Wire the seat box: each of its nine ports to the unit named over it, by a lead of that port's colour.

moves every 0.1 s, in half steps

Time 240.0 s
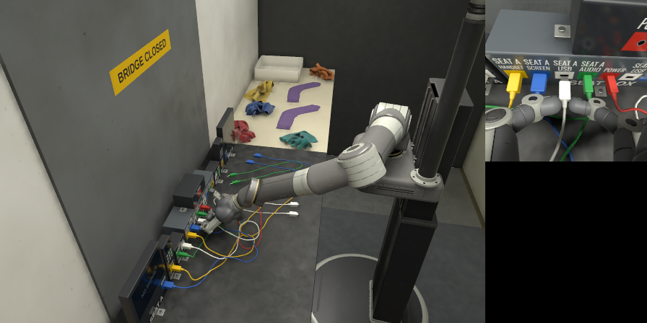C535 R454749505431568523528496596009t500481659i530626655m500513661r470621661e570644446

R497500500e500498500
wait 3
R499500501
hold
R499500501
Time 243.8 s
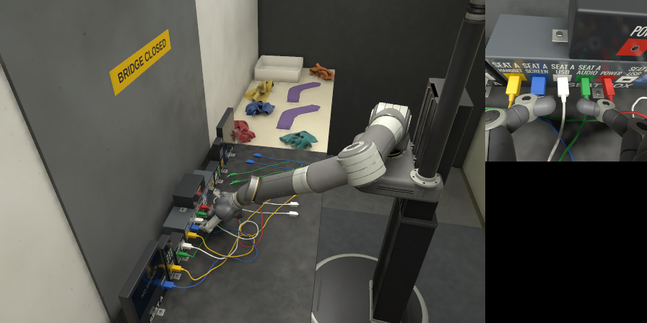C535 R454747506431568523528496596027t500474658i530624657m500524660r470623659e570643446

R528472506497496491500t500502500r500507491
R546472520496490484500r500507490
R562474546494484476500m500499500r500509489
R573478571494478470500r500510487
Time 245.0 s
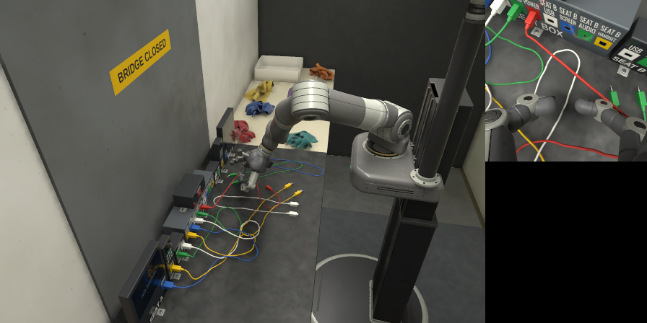C535 R489743554445583489481500598023t500476658i530624657m500522660r470630651e541617488

R527522601501484518500r500507488
R512526597501484524500r500507489
R492532585504486527500r500506490
R475534570505488526500r500506490e461568589
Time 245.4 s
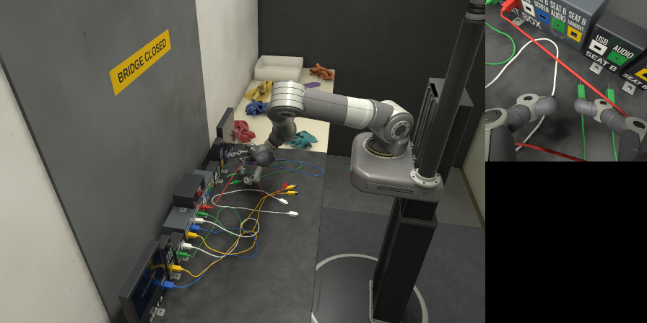C535 R488749572434573482468494595022t500476658i530624657m500521660r470631651e528627512

R470528550504494518500r500506490
R474520533501500510500r500507489
R487510521m500503501r500508488
Rr500507488
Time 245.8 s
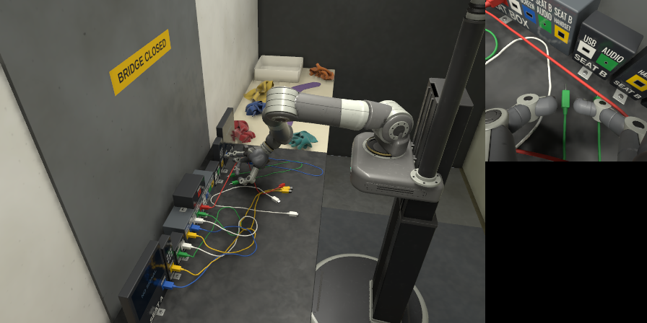C535 R483753577430569481466491594021t500476658i530624657m500520660r470631651e525636520

R503498509500502503500m500504501r500507489
Rr500507489
Rr500507489
Rm500503501r500507489
R507488504506504503500r500506490
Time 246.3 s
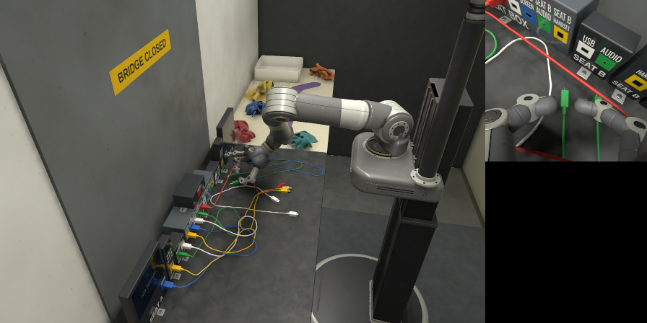C535 R483753577429568482466490594022t500476658i530624657m500522660r470631650e525636520

R511474500513504505500m500503501r500506490
R516452491517502506500r500506490
R516432482518502508500r500506490
R512420461513504505500r500506491
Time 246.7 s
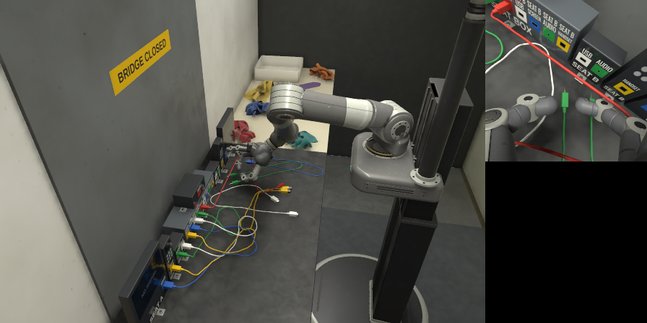C535 R486743574426567491468478592024t500476658i530624657m500523660r470632650e528628511

R507416438506506503500m500502500r500505491e556424414
R502428415503506503500m500501500r500505492
R497444398501506501500m500499500r500504493
R496462385500506500500m500498499r500499500
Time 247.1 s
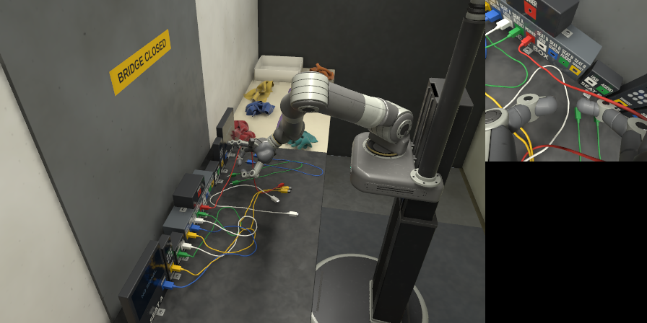C535 R487727557425566496473474593025t500476658i530624657m500524661r470633648e543612490

R496478377500506500500r500494506
R497496368497506497500r500493507
R497506363494506494500m500499500r500496504
R494514365486508488500
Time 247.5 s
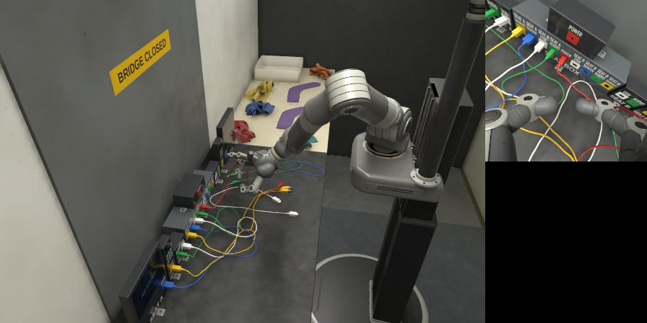C535 R486725528426567498477477594024t500476658i530624656m500523660r470623659e565604470

R491520371479510481500
R490524391477508472500r500503497
R491524409473504465500
R492520428473502465500
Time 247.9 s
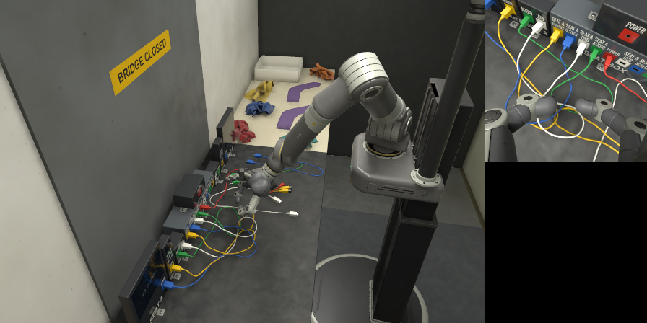C535 R485731502440580490481499598023t500476658i530624657m500522660r470622659e570594477

R493512452477498470500r500504496e462464597
R498508469480496473500r500504496e464478584
R499508476480494473500e463490574
R499508479480494473500e463500560
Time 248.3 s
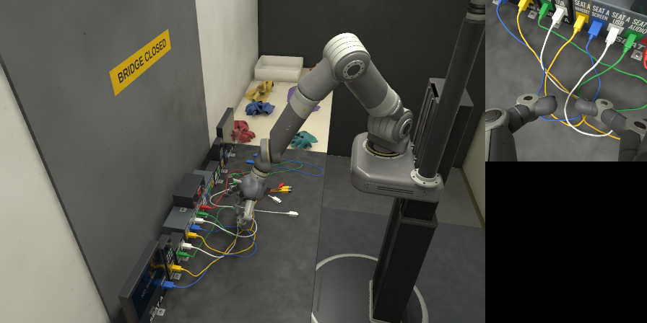C535 R485734492458588476481518597023t500476658i530624657m500522660r470622659e563589494

R502504484480492473500e468510539
R506500492480490470500e468520516
R507496496480490470500e466524510
R507496499478490468500
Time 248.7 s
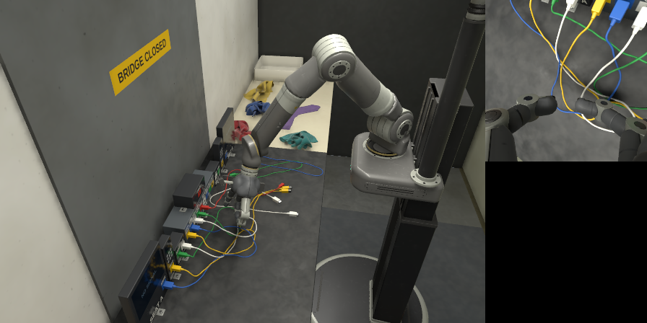C535 R486734489476590462481534592023t500476658i530624656m500522660r470622659e556592499

R508486503473486465500
R511474506468484464500
R510460510472488471500e466518557
R507450510481492482500
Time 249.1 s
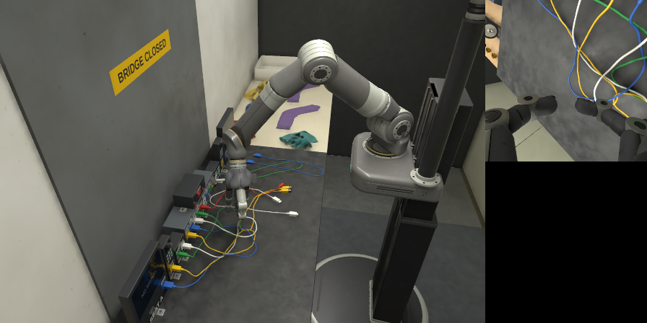C535 R488728488504582443485557581023t500476658i530624657m500522660r470622659e547597508

R506450506487494493500
R504456502
R500474500
hold
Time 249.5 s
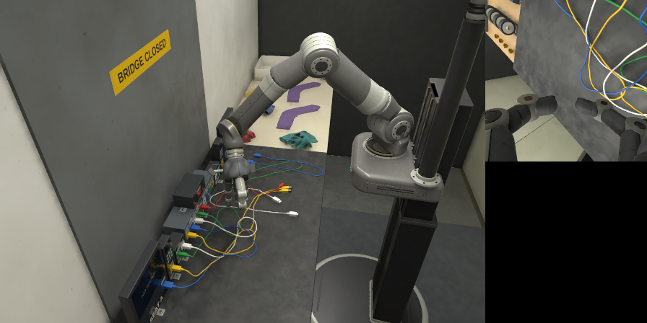C535 R489718489508579439485562577023t500476658i530624656m500522660r470622659e549594511

hold
hold
R511500514498502507500m500499500r500503497
R523500530497504517500r500504496
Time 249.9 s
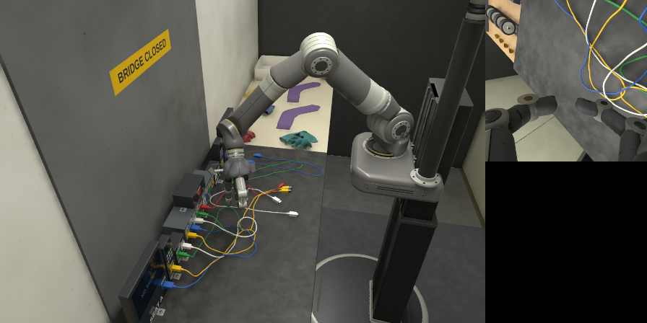C535 R489719490506579438484562577023t500476658i530624656m500522660r470622660e550593512

R525504556495504527500
R522512578498506532500r500503497
R517520594499508534500
R516524604502506534500
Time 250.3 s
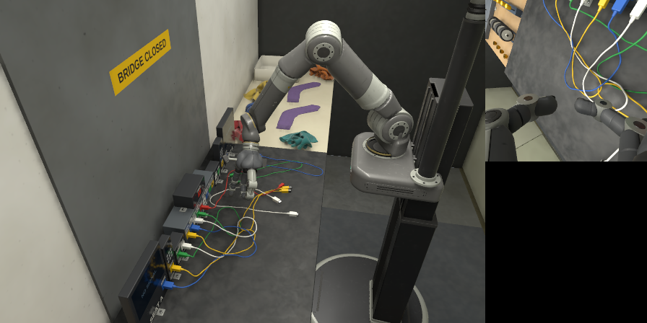C535 R493721506485576437473558576022t500476658i530624656m500521660r470621660e554588523

R513528609508506534500e496502554
R510530609510508531500r500503497
R508530605512508530500
R507532606515508530500
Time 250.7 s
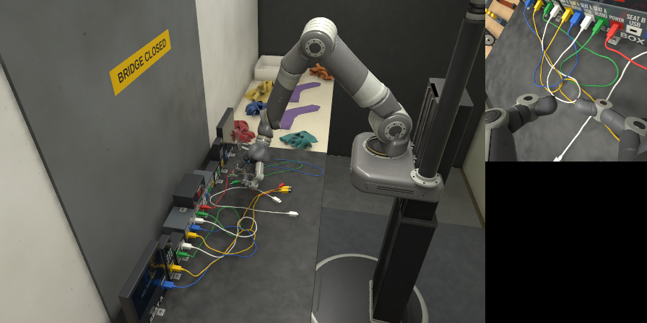C535 R495728530463573443464545581022t500476658i530624657m500521660r470620661e552589536

R504534606518508527500r500503497
R501536603519508526500
R500538602523508525500r500503497
R499540600526510525500r500503497e479536539
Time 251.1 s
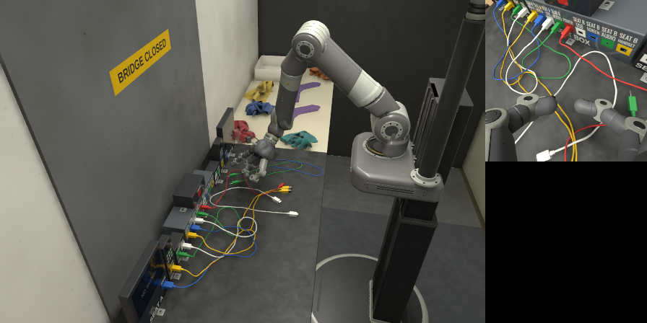C535 R495736554445571456461525589022t500476658i530624656m500521660r470618663e549595549

R489546596529510525500r500506494
R476552588531510521500
R467552573529510516500
R462548553525508512500
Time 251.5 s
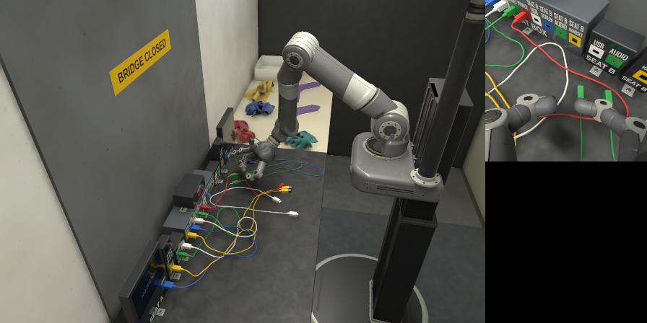C535 R490747574432569475465499594022t500476658i530624656m500521660r470619662e542607556

R465538530515506507500
R470528515508504503500
R483514505
hold
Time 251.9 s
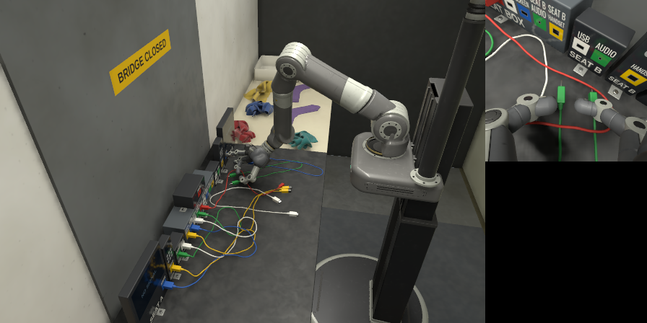C535 R484753579429568482468491594022t500476658i530624656m500521660r470619662e537614555

R499498499
hold
R499502499
R499510496500498500500
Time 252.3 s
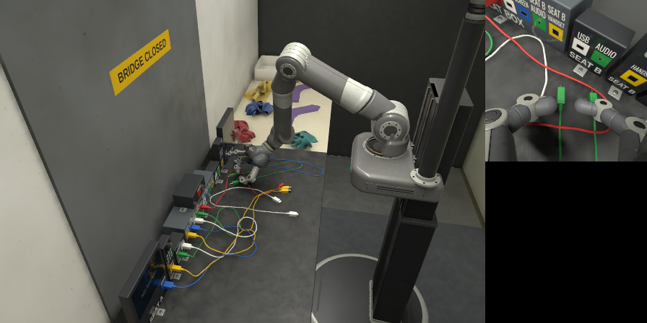C535 R484753579429568483468491594022t500476658i530624656m500521660r470619662e537614555

R496520493500496500500
R496524496
R499522499
R501514499
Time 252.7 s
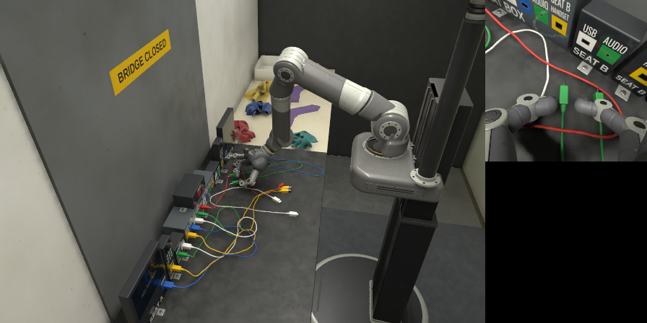C535 R483758578429568481466491594022t500476658i530624656m500521660r470619662e535618556

R501512499500500500500r500506495
Rr500506494
hold
Rr500504496
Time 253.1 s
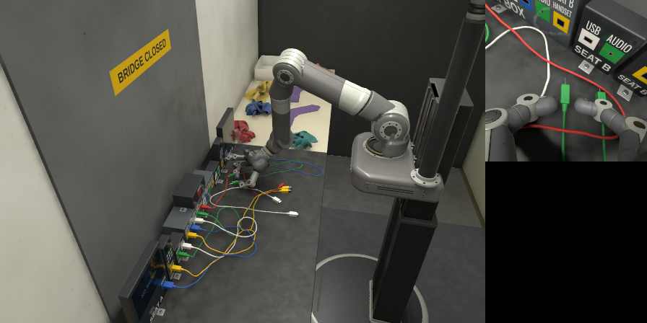C535 R483759577429568482466489593022t500476658i530624656m500521660r470623659e534619555

Rr500504495
Rt500504500m500496500r500503496
Rt500505500m500495500r500502498
R501502501m500495500
Rt500504500m500495500
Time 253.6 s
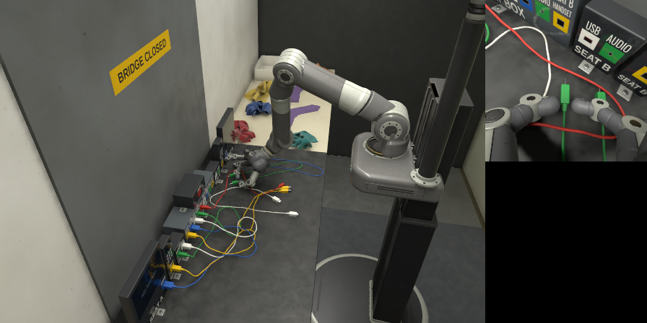C535 R483758577429568482466489593014t500480658i530624656m500517660r470623659e534619555

Rt500504500m500495500
Rm500495500
Rt500504500m500495500
Rt500503498i500500501m500495497r500502498
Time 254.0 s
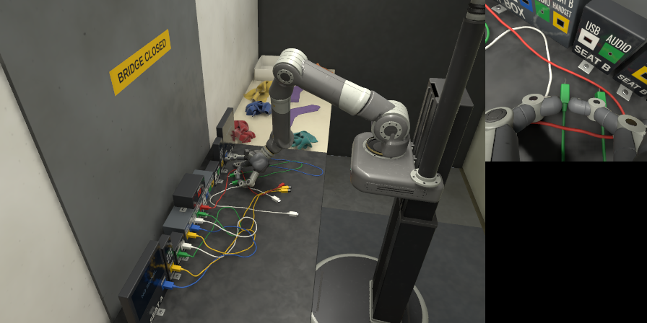C535 R483758577429568482466489593008t500482659i530624656m500513661r470622659e534619555

Rt500503498i500499501m500494497r500500499
Rt500503498i500497503r500499500
Ri500494505r500499501
Ri500495504
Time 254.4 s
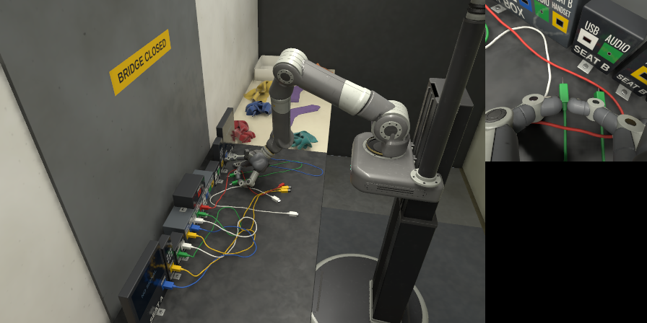C535 R483758578429568482466489593006t500482658i530621660m500512660r470621660e534619555

hold
Rt500505498i500496503m500493497r500499501
hold
Rt500506497i500497503m500492496r500497502
hold
